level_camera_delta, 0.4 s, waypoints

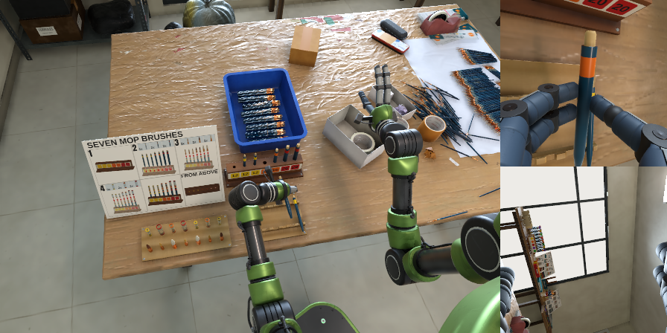R 393 752 763, -17 -26 95, 4 -97 -26, 126, tips 0 -75 146, 12 74 147, -12 74 147. L 150 1052 536, 33 86 39, 91 -40 11, 8, tips 0 13 145, 12 -12 146, -12 -12 147. Base. Camera 1912, 3 85 52, 100 -3 0

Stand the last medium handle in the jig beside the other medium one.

R500500500500500500500t500500500i500500500m500500500 L470444540551483526492t500489496i500508497m500510496 B500500500
